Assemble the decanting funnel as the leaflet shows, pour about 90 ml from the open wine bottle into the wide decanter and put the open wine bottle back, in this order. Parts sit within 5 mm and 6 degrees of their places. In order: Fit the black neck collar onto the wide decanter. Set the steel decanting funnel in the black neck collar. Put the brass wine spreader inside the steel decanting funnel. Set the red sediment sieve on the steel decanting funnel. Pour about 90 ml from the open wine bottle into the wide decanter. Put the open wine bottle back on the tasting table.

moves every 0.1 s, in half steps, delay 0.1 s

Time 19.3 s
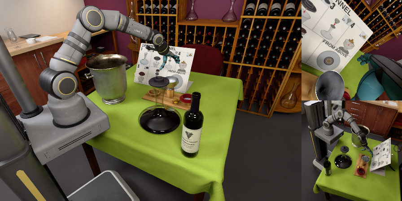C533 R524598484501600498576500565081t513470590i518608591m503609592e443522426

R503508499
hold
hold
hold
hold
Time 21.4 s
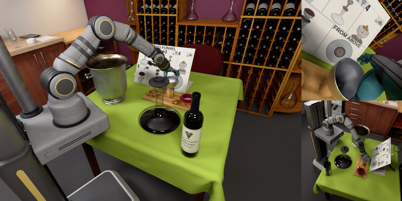C533 R524619483500600500576500565081t513470590i518608591m503609592e452530427

hold
Rt500505505i500495505m500495505
Rt500510508i500489508m500489508
Rt500511508i500487509m500488509
Rt500509505i500486509m500487508
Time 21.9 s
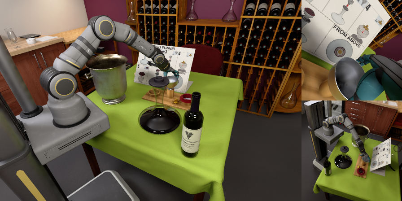C533 R524619483500600500576500565081t513476596i518602596m503603597e452530427

Rt500505503i500499500m500488506
Rt500504502i500503498m500487504
Rt500504502i500503497m500500499
Rt500505503m500503499
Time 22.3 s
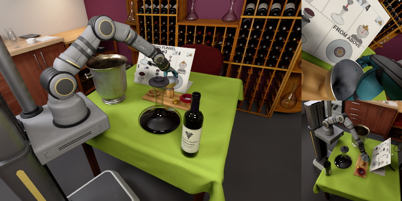C533 R524619483500600500576500565081t513484600i518599598m503591604e452530427

Rt500507503
Rt500508503
Rt500512502
hold
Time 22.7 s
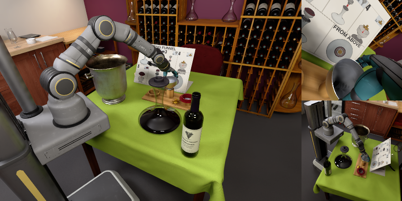C533 R524619483500600500576500565081t513491604i518601597m503595603e452530427

Rt500505501
Rt500494499i500496502m500496501
Rt500508501i499488505m500490502
Rt501525500i499480506m500486502
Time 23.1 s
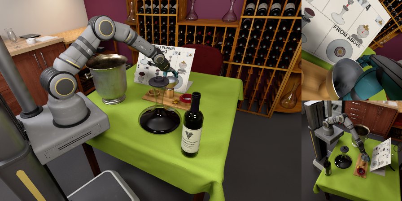C533 R524619483500600500576500565081t513495604i518599598m503594603e452530427

R500500500t501532499i499480505m500486501
Rt501530499i499482504m501485501
hold
Rm501485502
Rt501530499
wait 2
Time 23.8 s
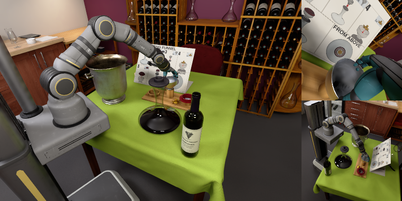C533 R524619483500600500576500565081t513498604i518594600m503592604e452530427

R501494498
R501486498
R501472498
R500458500
R500442500
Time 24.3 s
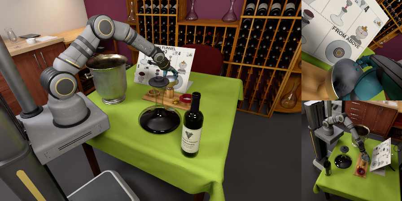C533 R524617483500600500576500565081t513498604i518593600m503592604e451529426

R500430500
R500418496e469470495
R498414490500502500500
R493410481500504500500
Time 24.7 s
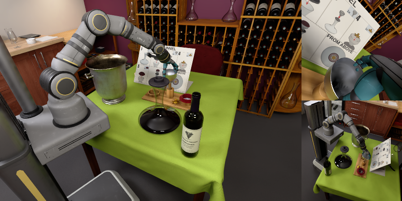C533 R524605483500600500576500565081t513498604i518593600m503591604e447525425

R490408469500506500500
R487402452500510500500
R482400439500512500500
R476396427499514502500
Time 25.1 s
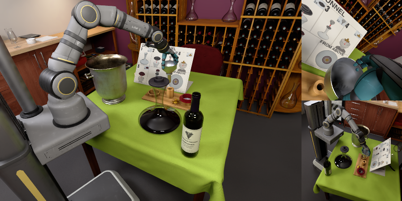C533 R522590478500600501578500562081t513498605i518593600m503591604e441518422

R475396420499516502500
R475396416499518502500
R474398413500518500500
R472402410500518500500
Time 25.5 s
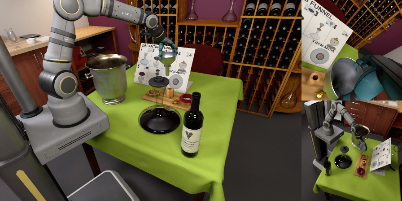C533 R518572465500600501584500555081t513498604i518593600m503591604e432509412

R470410404499516502500
R469422397499516502500t500531499i499483504m502487501
R467436392497516501500
R465448386497516501500
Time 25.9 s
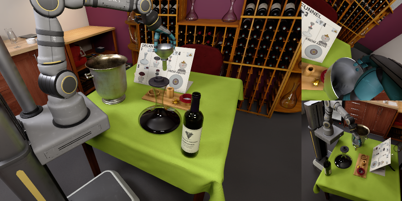C533 R513558449500600501589500546081t513498604i518593600m503591604e423503398

R465460386497516501500
R469468397499514502500
R474476413500512500500
R482482439498510499500
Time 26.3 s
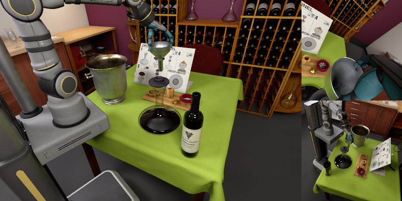C533 R507551430500600501592500538081t512498604i518593600m504591604e416503382

R488488459
R494494480
hold
hold
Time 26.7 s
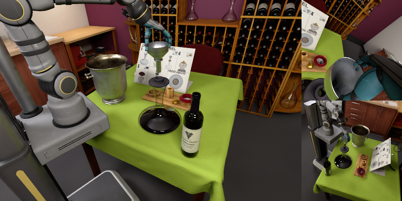C533 R504549423500600500594500535081t512498604i518593600m504591604e411504375

hold
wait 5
R504502502
R504508500501500503500
R504516500
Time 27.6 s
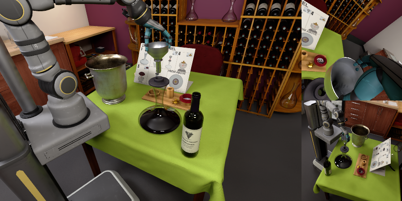C533 R505550423500600500594500535081t512498604i518593600m504591604e411504375

R505524498500500504500
R505532498
R505538498t502531499i498484504m501486501
R503546499
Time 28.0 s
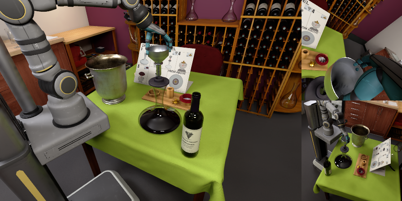C533 R505554423498600500594502535081t512498604i518594600m504591604e412503376

R502554501
R502558501
R502558501
R500548500
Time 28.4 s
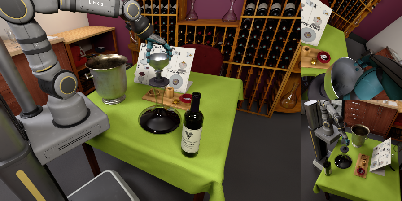C533 R505563423498600500594502535080t513500605i518594600m503591604e413503377

R500538500
R500524500
R502516501t500522500i499488503m501490501
Rt500508501i500496502m500496501
